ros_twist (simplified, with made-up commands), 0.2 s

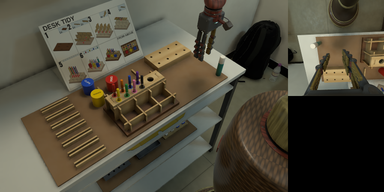R 405 -332 950, 0 1 -100, 37 93 1, 46. Base. Camera 182 521 1604, 35 -58 -74, -86 -51 -1

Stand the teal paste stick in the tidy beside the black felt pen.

twist: {linear: {x: -0.139, y: -0.174, z: -0.038}, angular: {x: 0.00, y: 0.00, z: 0.00}}
gripper: {position: 0.046}
cmd_vel: {linear: {x: 0.000, y: 0.000}, angular: {z: 0.00}}
